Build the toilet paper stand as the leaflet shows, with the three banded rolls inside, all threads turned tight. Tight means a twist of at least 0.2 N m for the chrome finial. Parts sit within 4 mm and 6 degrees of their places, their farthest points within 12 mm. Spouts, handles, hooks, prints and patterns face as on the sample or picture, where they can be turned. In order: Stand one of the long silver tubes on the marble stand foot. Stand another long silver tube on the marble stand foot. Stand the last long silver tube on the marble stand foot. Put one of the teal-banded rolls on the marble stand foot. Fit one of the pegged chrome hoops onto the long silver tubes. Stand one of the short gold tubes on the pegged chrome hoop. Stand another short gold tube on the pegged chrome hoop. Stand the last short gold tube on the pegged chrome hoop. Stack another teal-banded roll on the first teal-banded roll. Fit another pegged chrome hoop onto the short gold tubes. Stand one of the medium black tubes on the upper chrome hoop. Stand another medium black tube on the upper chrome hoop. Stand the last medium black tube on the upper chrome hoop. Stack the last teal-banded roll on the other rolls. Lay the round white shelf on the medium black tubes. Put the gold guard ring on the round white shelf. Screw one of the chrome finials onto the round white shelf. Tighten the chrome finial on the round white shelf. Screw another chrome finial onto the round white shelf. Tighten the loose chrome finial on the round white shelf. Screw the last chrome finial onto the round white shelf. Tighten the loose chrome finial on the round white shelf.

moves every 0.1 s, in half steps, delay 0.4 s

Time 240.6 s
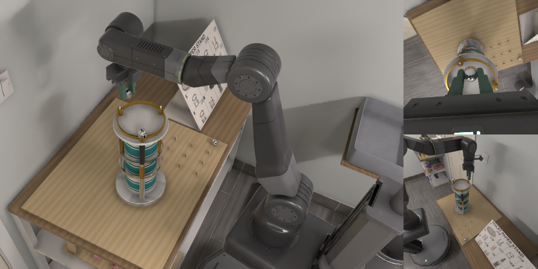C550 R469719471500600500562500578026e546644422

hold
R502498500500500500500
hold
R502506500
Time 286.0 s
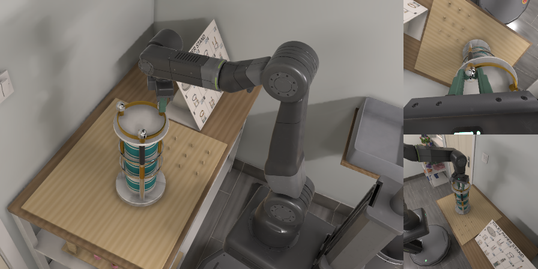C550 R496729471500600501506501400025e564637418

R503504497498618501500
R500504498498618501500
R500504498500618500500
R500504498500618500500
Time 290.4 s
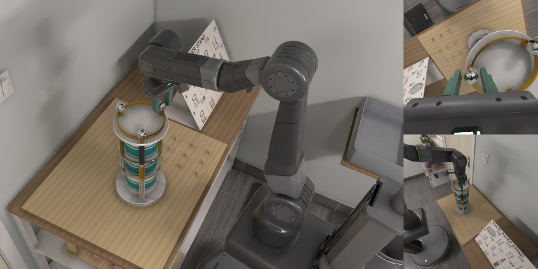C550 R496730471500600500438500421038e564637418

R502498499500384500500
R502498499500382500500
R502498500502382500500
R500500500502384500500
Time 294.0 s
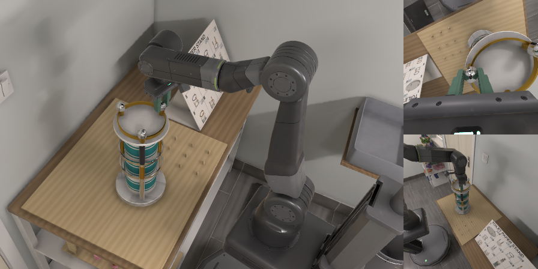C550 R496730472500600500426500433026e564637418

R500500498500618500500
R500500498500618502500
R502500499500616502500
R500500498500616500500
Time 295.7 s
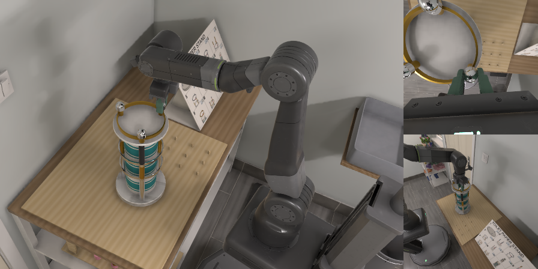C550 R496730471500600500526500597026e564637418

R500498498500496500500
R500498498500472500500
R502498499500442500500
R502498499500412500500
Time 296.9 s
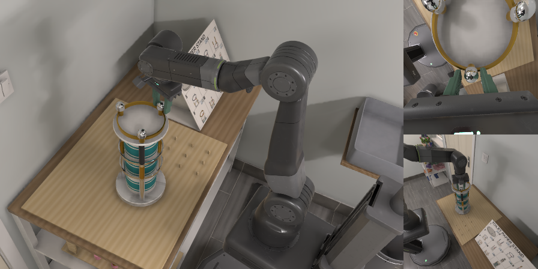C550 R496730471500600500420500560037e564637418

R502498499500384498500
R502500500500384498500
R502500500500384500500
R502498499500384500500
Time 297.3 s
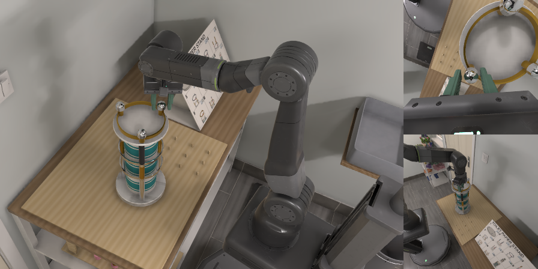C550 R496730471499600500403499476037e564637418

R500498498502382500500
R500498498502382500500
R502500499500384500500
R502500499500384500500
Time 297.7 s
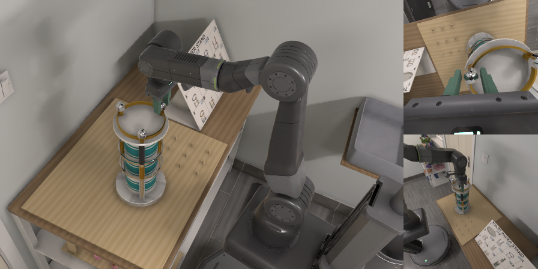C550 R496730471500600500448500415037e564637418

R502498500500384500500
R502498500500382500500
R502500499502382500500
R500500498502384500500
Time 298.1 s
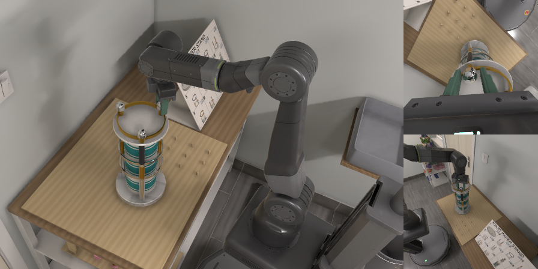C550 R496730471500600500533500406037e564637418

R502498499500384500500
R502498500500384500500
R502498500502386500500
R500498498502402500500
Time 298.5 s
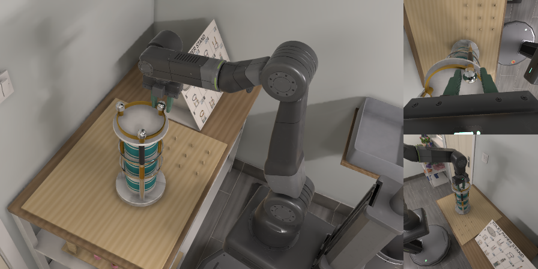C550 R496730471500600500597500477037e564637418

R500498498500426500463
R502500499500458500500
hold
hold
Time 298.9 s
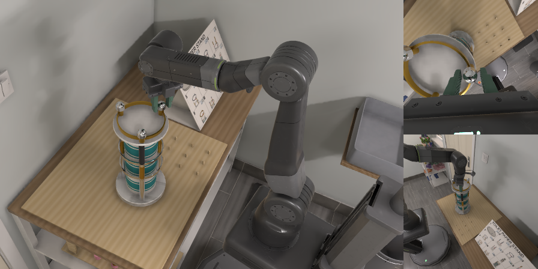C550 R496730471500600500581500559037e564637418

hold
hold
R502498500500506500500
R502498500500530500500
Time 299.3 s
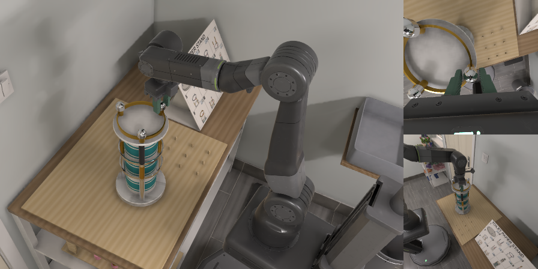C550 R496730471500600500563500578034e564637418

R502498499500558500500
R502498499500586500500
R502498499500608500500
R502498500500616500500
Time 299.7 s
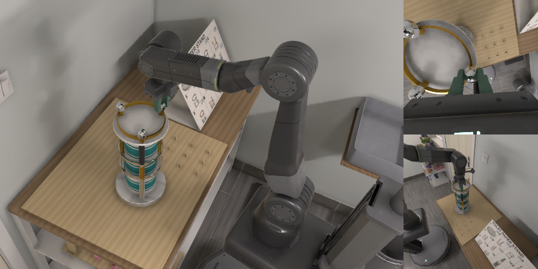C550 R496730471500600500564500577025e564637418

R502498500500616500500
R504498499500616502500
R504498499500616502500
R502498499498618500500
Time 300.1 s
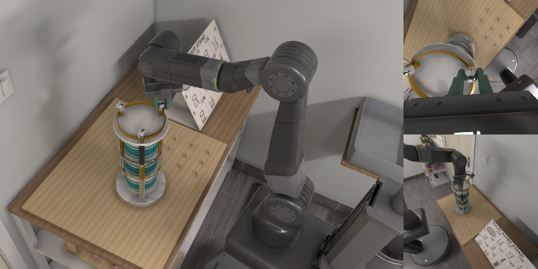C550 R496730471500600500599500515025e564637418

R502498500498618500500
R502498499500616500500
R502498499500616500500
R502498499500618500500
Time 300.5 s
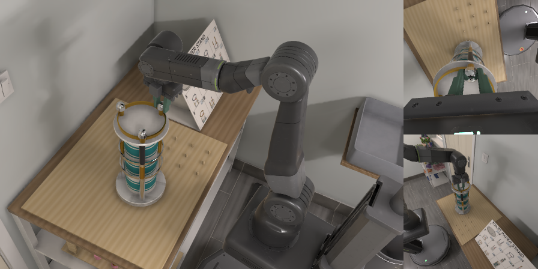C550 R496730471500600500581501442025e564637418

R502498499500618500500
R502498499500616502500
R502498499500616502500
R502498499500616500500
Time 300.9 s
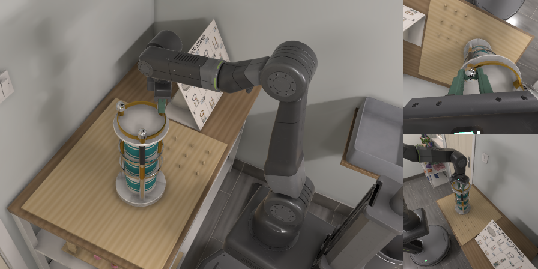C550 R496730471500600500495500400025e564637418

R503498497498616500500
R503498497500618500500
R502498499500618500500
R502500499500616502500
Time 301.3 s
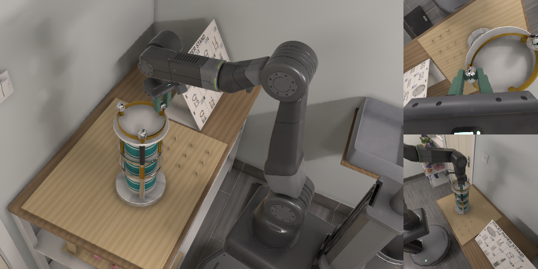C550 R496730472500600500419500441025e564637418

R502500499500616502500
R500498498500618502500
R500498498500618500500
R502498499500616500500
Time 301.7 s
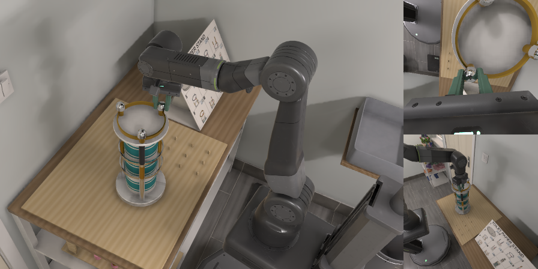C550 R496730472500600500403500526025e564637418

R502498499500612502500
R502498499500598502500
R500498498500576500500
R500498498500542500500
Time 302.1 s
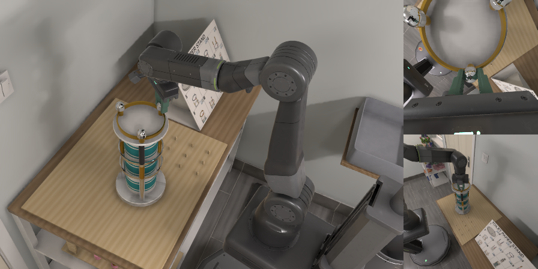C550 R496730471500600500459500591025e564637418

hold
hold
R502498499500500500512
hold
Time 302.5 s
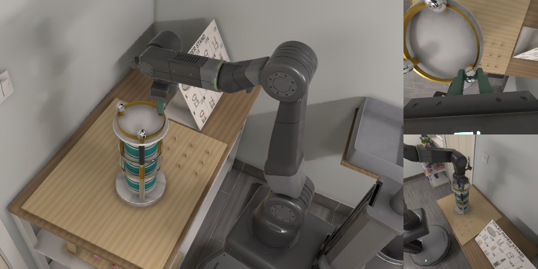C550 R496730471500600500523500597025e564637418

hold
hold
R502500500500494500500
R502500500500470500500
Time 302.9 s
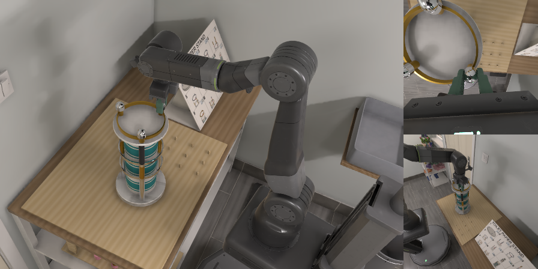C550 R496730471500600500525500597026e564637418

R500500498500442500500
R500498498500414500500
R502498499500394500500
R502498499500384500500
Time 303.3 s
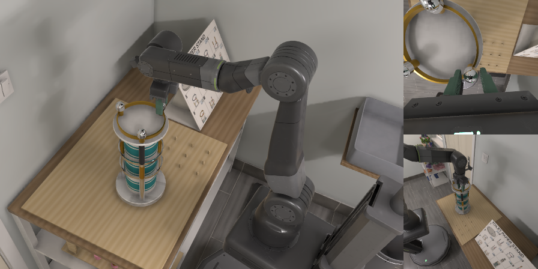C550 R496730471500600500521500598037e564637418

R502500499500382500500
R502500500500384500500
R502498500500384500500
R502498499500384500500
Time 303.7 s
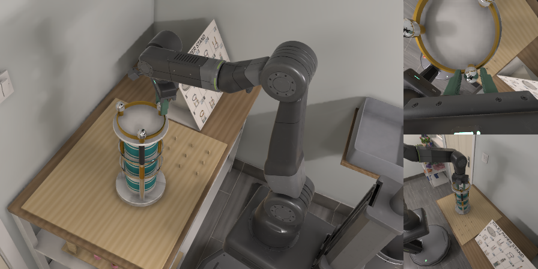C550 R496730471500600500454500589037e564637418

R502498499500384500500
R500500498500384500500
R500500500502382500500
R502498500502382500500
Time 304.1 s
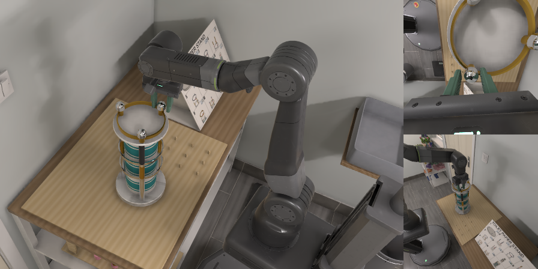C550 R496730471500600500405500530037e564637418

R502498499500384500500
R502498499500384500500
R502500499500384498500
R502500499502384499500
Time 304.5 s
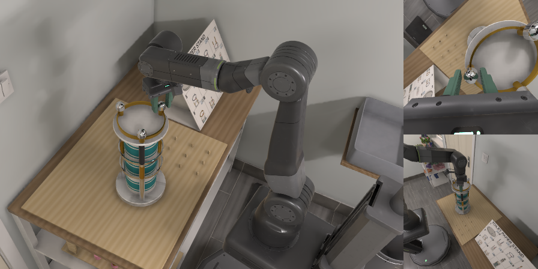C550 R496730471500600500423500436037e564637418

R500498498500384500500
R502498499500384500500
R502500500500384500500
R502498500500382500500
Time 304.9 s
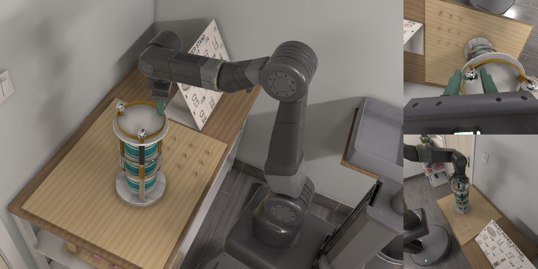C550 R496730471500600500500500400037e564637418

R500498498502382500500
R500498498502384500500
R502498499500384500500
R502500500500384500500
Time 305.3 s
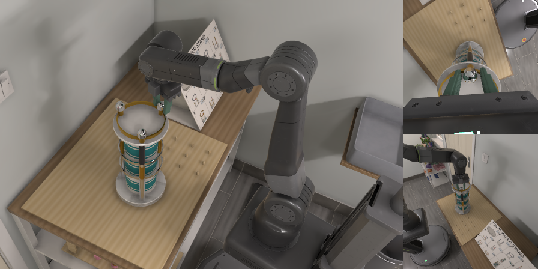C550 R496730471500600500570500429037e564637418

R502500500500386500500
R502498499500402500500
R502498499500426500463
R502498499500460500500
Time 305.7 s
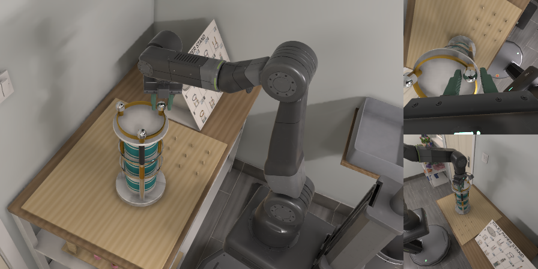C550 R496730471500600500600500510037e564637418

R500500498500486500500
hold
R502500499500506500500
R502500499500530502500
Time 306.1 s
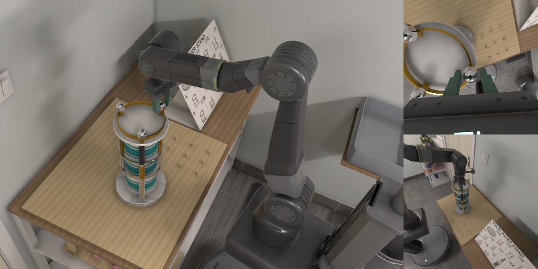C550 R496730471500600500568500574037e564637418

R502500500500560502500
R502500500500588500500
R502500499500606500500
R502500499500614500500
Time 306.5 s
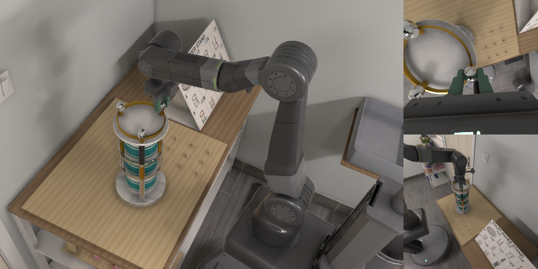C550 R496730471500600500564500577026e564637418

R502500500500618500500
R502500500500618500500
R502500499500616500500
R504500499500616500500
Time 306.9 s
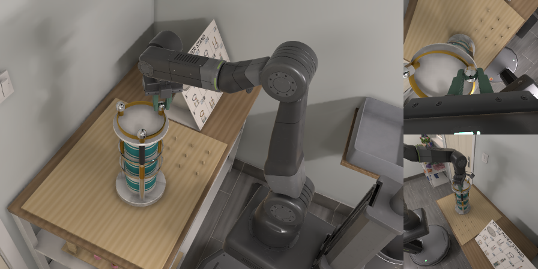C550 R496730471500600500599500515026e564637418

R504500499498616500500
R504500499498618500500
R502500499498618500500
R502500499500616500500
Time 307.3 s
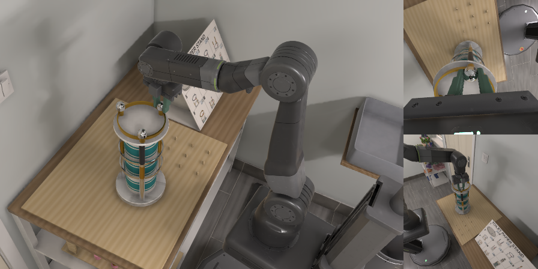C550 R496730471500600500581500441026e564637418

R502500499500616500500
R502500499500618500500
R502500499500618500500
R502500499500616500500
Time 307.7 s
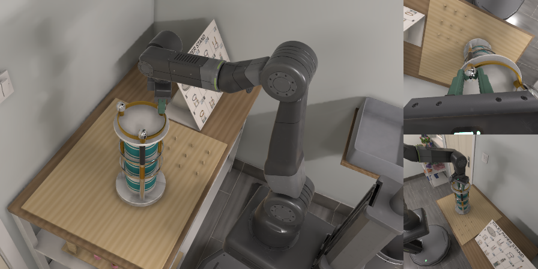C550 R496730471500600500494500400026e564637418

R502500499500616500500
R500500498500616500500
R501500496500616500500
R501500496500618500500
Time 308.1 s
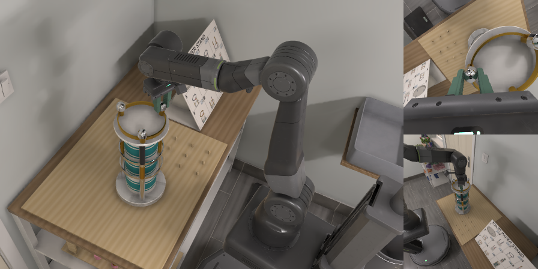C550 R496730472500600500419500442026e564637418

R502500499500618502500
R502500499500616502500
R500500498500616500500
R500500498500616500500
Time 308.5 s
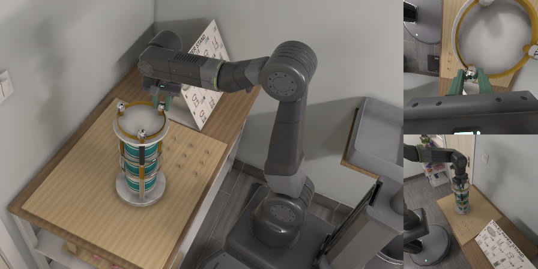C550 R496730472500600500401500515026e563637418

R500500498500614500500
R500500498500598500500
R500500498500574500500
R500500498500542500500
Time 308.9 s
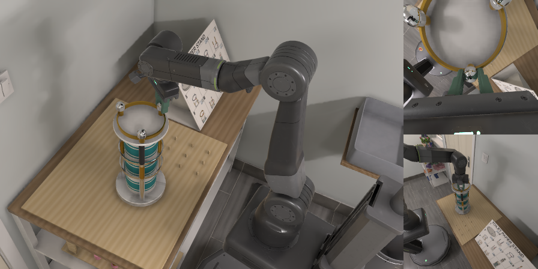C550 R496730471500600500459500591026e563637418

hold
hold
hold
R500500500500500500511
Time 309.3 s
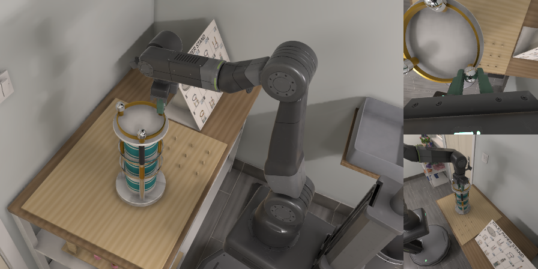C550 R496730471500600500523500597026e564637418

hold
hold
hold
R502498499500486500500
R502498499500460500500
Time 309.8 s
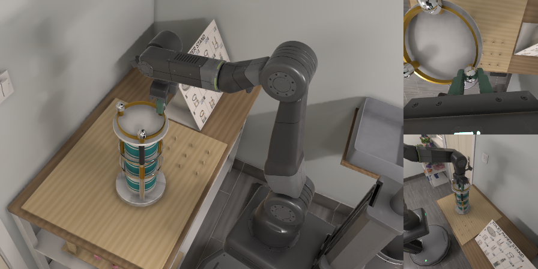C550 R496730471500600500526500597026e564637418

R502498499500434500500
R502498499500412500500
R502498499500400500500
R502500500500398500500
